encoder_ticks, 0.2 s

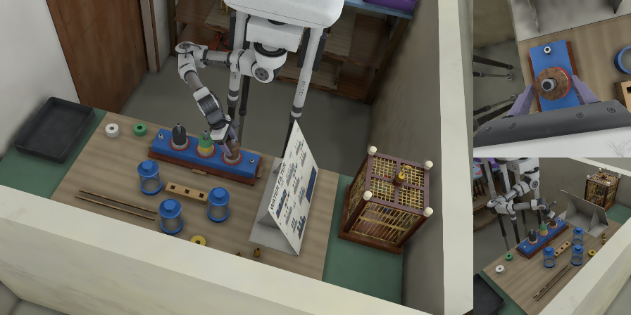R joints 100 79 -88 140 -75 82 -51, 512 -56 141, 1 46 -89, 100 0 1, 72. Torso joints 673. Base. Camera 1520 170 1446, -59 -12 -80, -28 96 7
3190,2944,1041,3640,1190,2979,1470,72,673,0,0,2048

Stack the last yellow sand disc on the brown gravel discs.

3186,2953,1063,3641,1211,2985,1477,72,673,0,0,2048
